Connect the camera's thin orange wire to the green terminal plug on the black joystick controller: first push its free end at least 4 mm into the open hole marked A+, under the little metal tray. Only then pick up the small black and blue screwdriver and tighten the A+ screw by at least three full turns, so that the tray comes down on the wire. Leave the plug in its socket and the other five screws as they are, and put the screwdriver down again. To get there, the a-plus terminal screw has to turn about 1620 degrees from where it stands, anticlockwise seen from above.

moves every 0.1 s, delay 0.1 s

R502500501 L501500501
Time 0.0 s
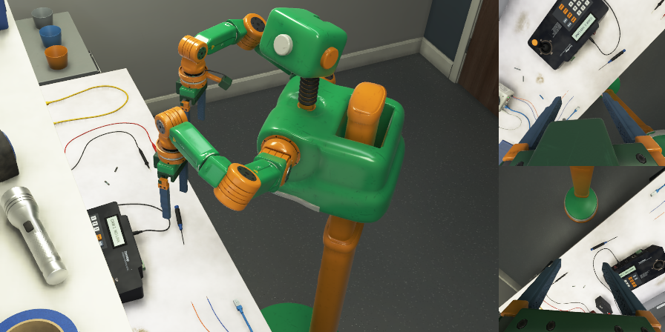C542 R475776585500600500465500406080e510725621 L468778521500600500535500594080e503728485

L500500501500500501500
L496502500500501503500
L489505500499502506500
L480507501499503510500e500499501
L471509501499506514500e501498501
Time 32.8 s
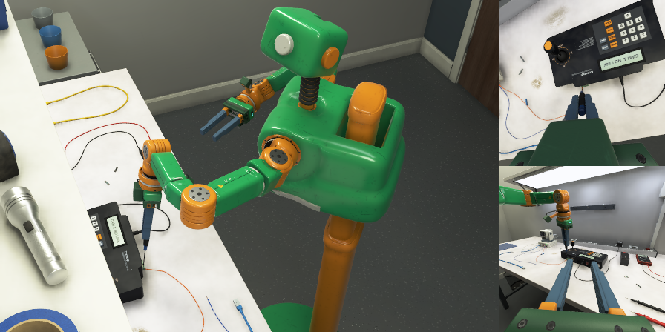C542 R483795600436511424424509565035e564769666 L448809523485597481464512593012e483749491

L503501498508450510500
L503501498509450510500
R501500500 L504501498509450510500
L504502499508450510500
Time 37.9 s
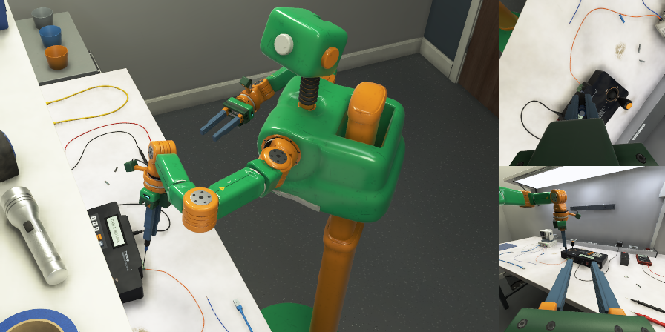C542 R483795600436511424424509565035e564769666 L451809523485597482455477414012e485751489

L501501501502487502500
L501501502504474505500
L501502502506464507500
L501502502507460508500e500498500
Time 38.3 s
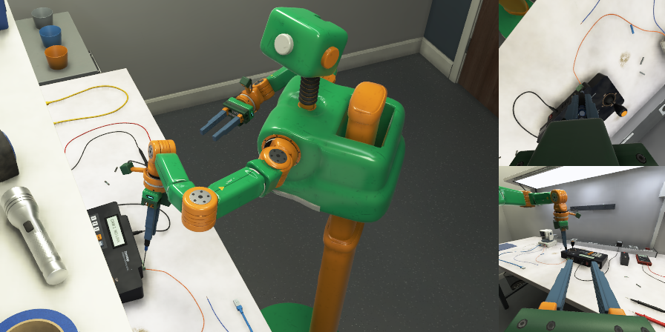C542 R483795600436511424424509565035e564769666 L451809523485597481488479403012e484751490

L501502502508458509500
L500502502508457509500
L500501502508457508500
L499501502508458508500
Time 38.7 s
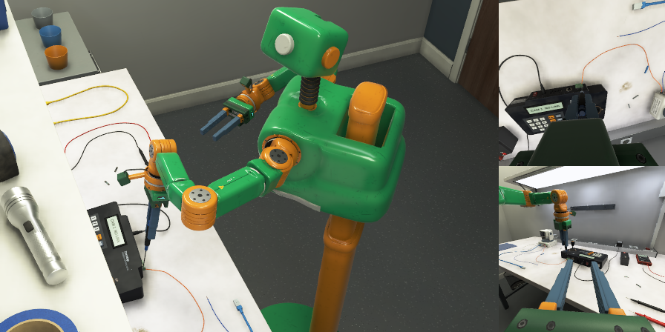C542 R483795600436511424424509565035e563769666 L451809524485597481549491414012e483750491

L500501502507462508500
L500501502505469507500
L500498502504482504500
L501495501502497500500
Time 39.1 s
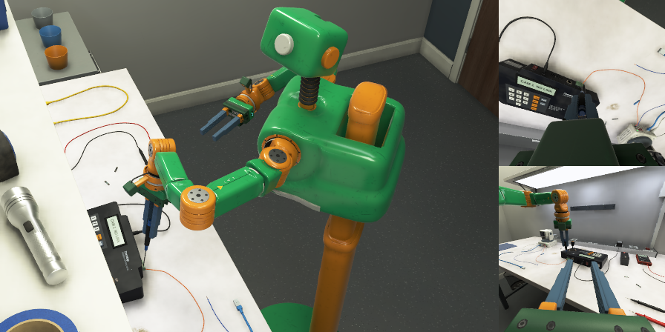C542 R483795600436511424424509565035e564769666 L451809525485597481582501443012e483751491

L502493501498521496500
L504494500494542492500e502495499
L504496498491552490500
L502498497491554489500
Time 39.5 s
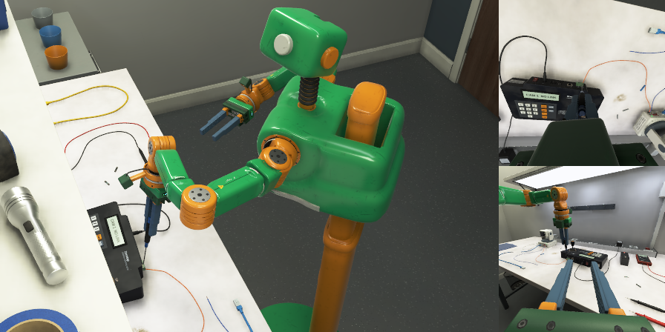C542 R483795600436511424424509565035e564769666 L451807525485597482544490411012e484749491

L501499497491555489500
L501499497492555489500
L501499497492555489500
L500499498491554489500
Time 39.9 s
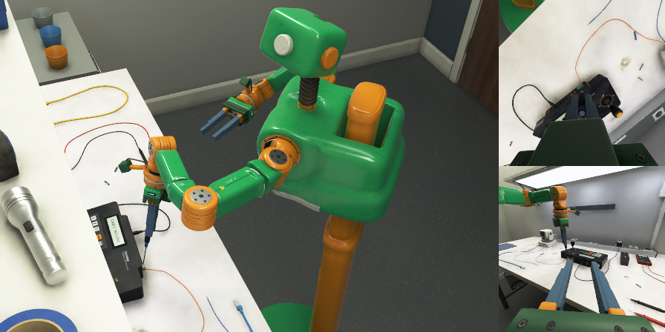C542 R483795600436511424424509565035e564769666 L451807523485597482464478409012e484750490

L500499498491554489500e500498500
L499499499492555489500
L499499499492555489500
L499499499492551490500
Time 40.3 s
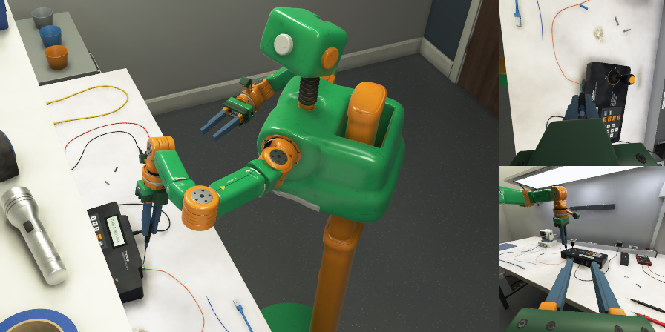C542 R483795600436511424424509565035e564769666 L451806523486597482408480468012e484750490

L499499499495532494500
L500499500498512498500
hold
hold
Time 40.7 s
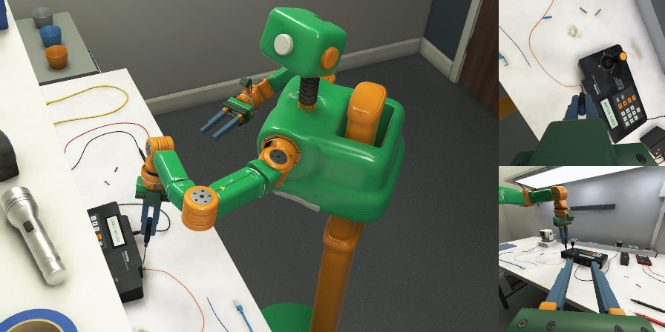C542 R483795600436511424424509565035e564769666 L450806523485597482401484496012e484750490

L500499500497522495500
L499499500493545491500e499496502
L499500501492552490500
L499499501493547491500
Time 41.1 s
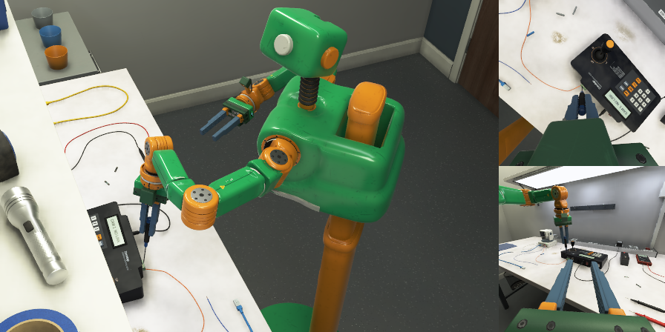C542 R483795600436511424424509565035e564769666 L449806523485597482411495546012e484749490

L500499500495529494500
hold
L501500500
hold
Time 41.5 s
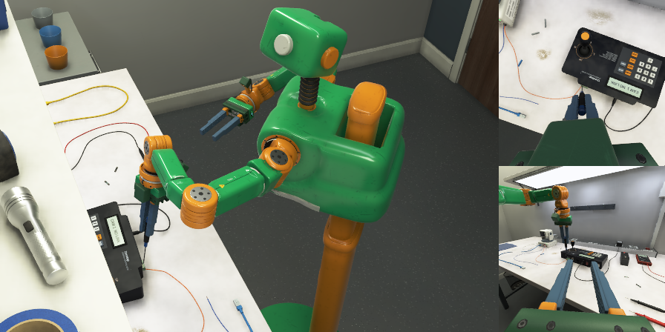C542 R483795600436511424424509565035e564769666 L449806523485597482426501567012e484749491

hold
hold
hold
hold
hold
hold
L501500499
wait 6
L500503499500502500500
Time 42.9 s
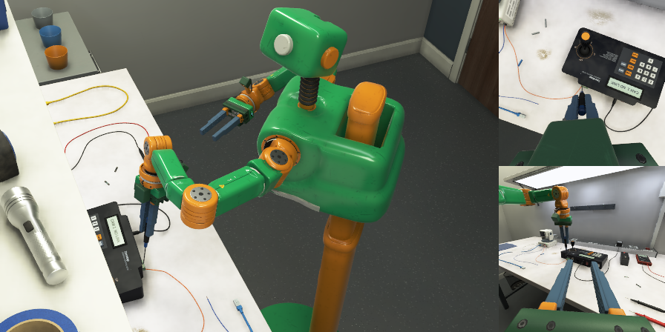C542 R483795600436511424424509565035e564769666 L449806523485597482426501567012e484749490

L499506498500504499500
L500506498
L501503500
L502502501
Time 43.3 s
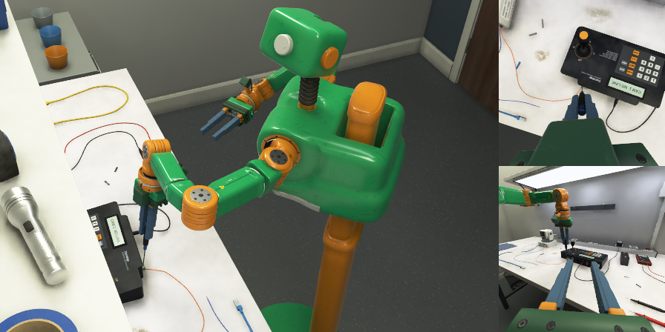C542 R483795600436511424424509565035e564769666 L449808522486597482428502569012e484750490

L502501502
L503501500
L503501498
L503500498501499500500
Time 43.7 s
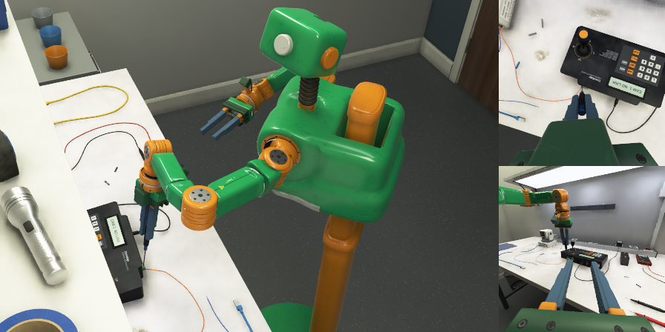C542 R483795600436511424424509565035e564769666 L449809522485597482428502570012e484750490

L502500499500498500500
L501501500500497499500
L500501501500497500500
L499501502500498500500
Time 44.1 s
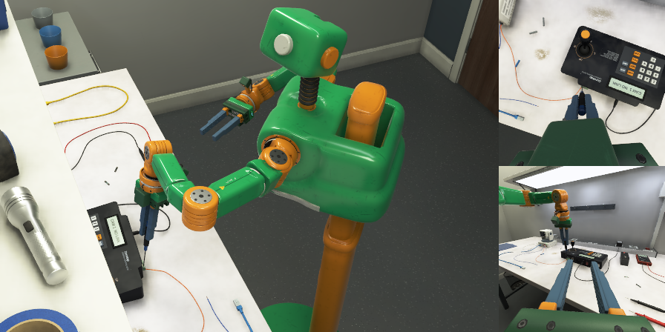C542 R483795600436511424424509565035e564769666 L449809522485597482426501567012e484750490

L499501502501498500500
L499501501501498500500
L500500501501498501500
L501500500502497501500
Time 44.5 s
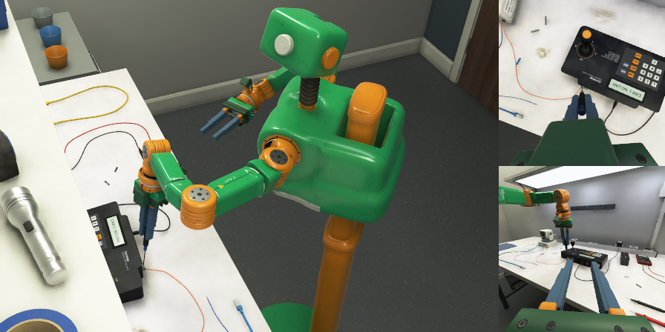C542 R483795600436511424424509565035e564769666 L449809523486597481424502564012e483750491

L502501499502494502500
L502501499503486503500
L502501499504476505500
L503501499506464507500
